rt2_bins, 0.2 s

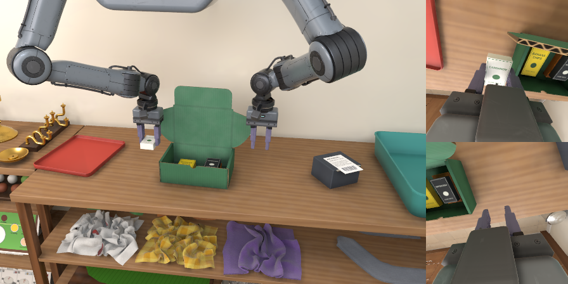R 126 -270 1023, 0 0 -100, 2 -100 0, 35. L 167 119 979, 0 0 -100, 0 -100 0, 47. Base. Camera -966 -308 1544, 89 16 -43, 18 -98 1

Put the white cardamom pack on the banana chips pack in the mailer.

0 128 128 128 128 128 128 161 130 91 127 128 128 129 133 128 128 128
